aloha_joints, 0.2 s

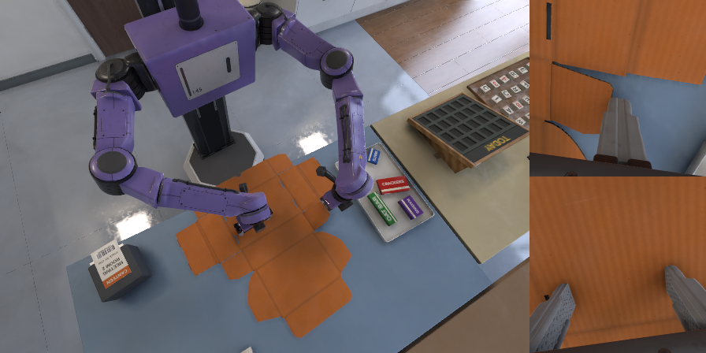R joints 95 26 72 80 -56 -90 79, 563 -108 15, 1 0 -100, 1 100 0, 94. L joints 96 17 68 51 -42 -92 58, 647 140 40, 0 -6 -100, 1 100 -6, 0. Torso joints 670. Base. Camera 703 -188 835, -30 23 -93, 53 85 4
[1.679, 0.288, 1.192, 0.898, -0.739, -1.600, 1.014, 0.00, 1.663, 0.454, 1.259, 1.396, -0.978, -1.569, 1.385, 1.00, 0.670, 0.000, 0.000, 0.000]

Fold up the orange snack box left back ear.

[1.640, 0.376, 1.289, 0.912, -0.638, -1.525, 0.884, 0.00, 1.641, 0.449, 1.253, 1.383, -0.990, -1.552, 1.371, 1.00, 0.669, 0.000, 0.000, 0.000]
